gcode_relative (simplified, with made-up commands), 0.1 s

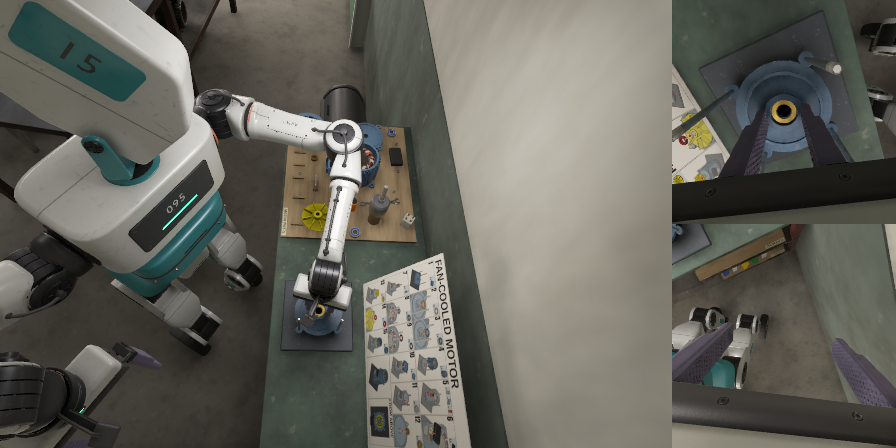R 309 -315 357, 0 0 -100, 0 -100 0, 128. L 472 53 79, 0 0 -100, -96 -28 0, 43. Base. Camera 556 -174 1019, -17 44 -88, 85 51 9

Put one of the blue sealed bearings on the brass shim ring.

T2 G91 G1 X-0.1 Y2.1 Z15.3 A-0.1 B-0.1 C-0.5 S42.8
